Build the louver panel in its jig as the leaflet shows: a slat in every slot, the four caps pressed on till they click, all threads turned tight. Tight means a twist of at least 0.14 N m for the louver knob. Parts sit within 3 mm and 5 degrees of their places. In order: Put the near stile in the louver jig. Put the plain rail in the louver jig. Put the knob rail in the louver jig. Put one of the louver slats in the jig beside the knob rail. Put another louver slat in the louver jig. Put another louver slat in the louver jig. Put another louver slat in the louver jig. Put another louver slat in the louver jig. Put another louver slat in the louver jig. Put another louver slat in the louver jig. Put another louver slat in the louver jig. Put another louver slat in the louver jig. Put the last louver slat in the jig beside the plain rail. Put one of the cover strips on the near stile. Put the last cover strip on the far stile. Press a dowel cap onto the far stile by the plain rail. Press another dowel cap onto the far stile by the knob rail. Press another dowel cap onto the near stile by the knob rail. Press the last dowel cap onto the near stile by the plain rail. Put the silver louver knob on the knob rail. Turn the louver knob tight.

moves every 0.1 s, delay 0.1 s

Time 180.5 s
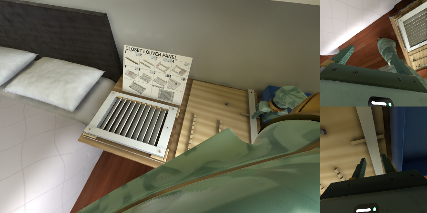C556 R635665343499600505596502471045e615578278 L365537267499600500588501547110e433505278 E472556

hold
hold
hold
R499505500
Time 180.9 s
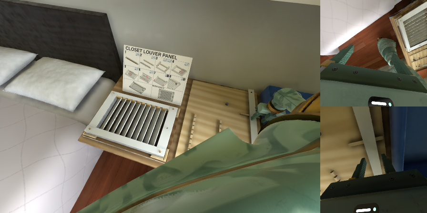C556 R635668343500600505596502471045e613579280 L365537267499600500588501547110e433505278 E472556

R498510500
R498514500
R499515500
R500513500
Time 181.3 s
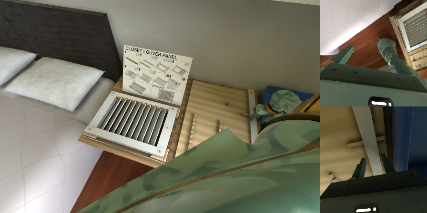C556 R635672343500600505596502471045e611582281 L365537267499600500588501547110e433505278 E472556

R500509500
R500505500
hold
hold
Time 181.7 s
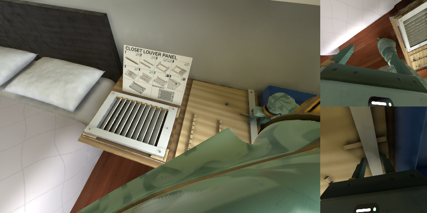C556 R634677343500600505596502471045e608584284 L365537267499600500588501547110e433505278 E472556

R500499500500501500460
R501499500500501500460
R501499500500500500465
R500500500
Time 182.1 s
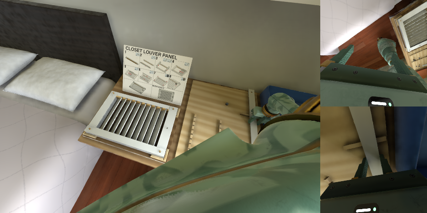C556 R635677343500600505595502470035e608584284 L365537267499600500588501547110e433505278 E472556

hold
hold
R500491499
R499481500
R499470500
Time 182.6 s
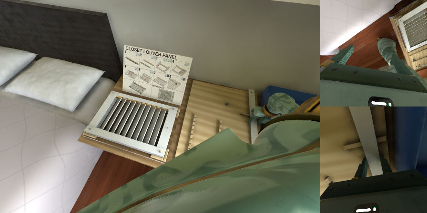C556 R635675343500600505595502470035e609583283 L365537267499600500588501547110e433505278 E472556

R497464498500499501500
R486465490500493501500
R472472482499488501500
R463483477499484501500
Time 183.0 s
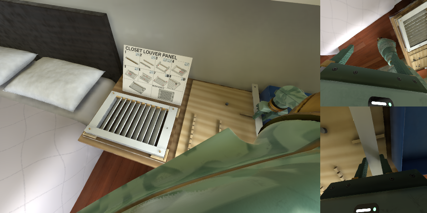C556 R632661341500600505597501474035e617575274 L365537267499600500588501547110e433505278 E472556

R459492477499482501500
R455496480499481501500
R453496484499481501500
R450496488499481500500e499502495
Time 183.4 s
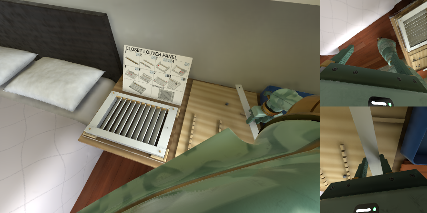C556 R615656332499600504600501500035e620571264 L365537267499600500588501547110e433505278 E472556

R448495492499482500500
R446494498500483501500
R446494501499483501500
R446494505499483500500
